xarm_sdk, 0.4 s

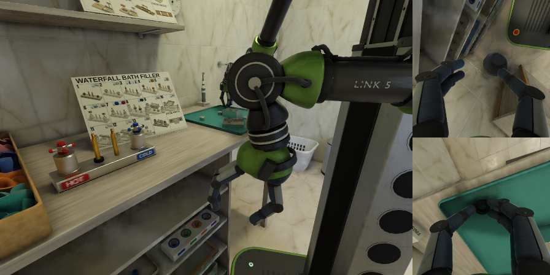R 358 -793 32, 0 0 -100, -72 70 0, 19, tips 0 -18 145, 12 19 146, -12 18 146. L 209 219 53, 38 0 -93, -93 0 -38, 60, tips 0 39 145, 12 -38 146, -12 -38 146. Base. Camera 193 521 314, 21 -91 -36, -98 -22 -2
right.set_servo_cartesian([357.6, -793.4, 32.4, 179.7, 0.0, -134.2])
right.set_gripper_position(131)
right.move_thumb(0.0, -18.4, 144.7)
right.move_index(11.5, 18.7, 146.1)
right.move_middle(-11.5, 17.8, 146.1)
left.set_servo_cartesian([209.1, 219.4, 52.6, -157.9, -0.1, -90.2])
left.set_gripper_position(402)
left.move_thumb(0.0, 38.9, 145.2)
left.move_index(11.5, -37.8, 146.5)
left.move_middle(-11.5, -37.8, 146.5)
base.move(0.0, 0.0, 0.0)

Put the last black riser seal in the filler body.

right.set_servo_cartesian([381.9, -720.2, 61.1, 179.8, 0.0, -120.7])
right.set_gripper_position(31)
right.move_thumb(0.0, -11.4, 142.3)
right.move_index(11.5, 14.9, 145.2)
right.move_middle(-11.5, 13.2, 145.1)
left.set_servo_cartesian([209.1, 219.6, 52.5, -158.0, -0.1, -90.2])
left.set_gripper_position(408)
left.move_thumb(0.0, 39.3, 145.1)
left.move_index(11.5, -38.6, 146.5)
left.move_middle(-11.5, -38.6, 146.5)
